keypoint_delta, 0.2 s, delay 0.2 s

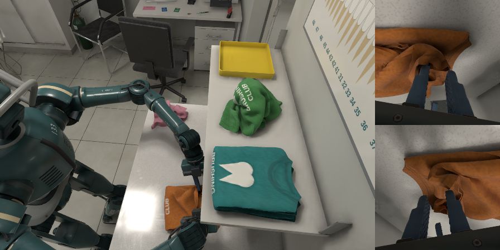R 59 835 244, 23 83 50, -96 28 -2, 24. L 60 838 358, 25 84 -48, 96 -28 1, 24. Base. Camera 1813, 0 78 62, 100 0 0

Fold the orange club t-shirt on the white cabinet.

R461489501501495501524493502 L462487497501496500523494500
